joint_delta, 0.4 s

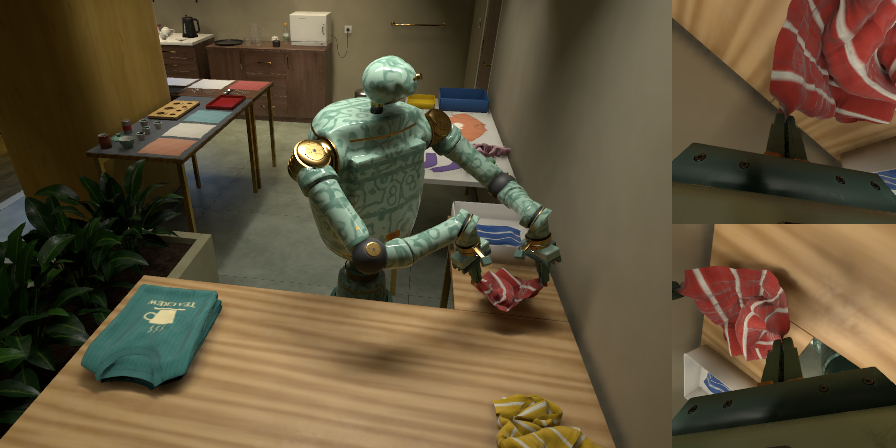R joints 60 4 -79 92 80 -93 114, 398 116 954, 12 33 -94, -4 -94 -34, 3. L joints 46 36 -47 96 77 -121 -26, 517 281 954, 24 20 -95, -94 29 -18, 2. Torso joints 415. Base. Camera 1043 -873 1801, -70 50 -51, 59 81 0

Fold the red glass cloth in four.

R613540496550680358451502 L529520517597587443609498 B500500500
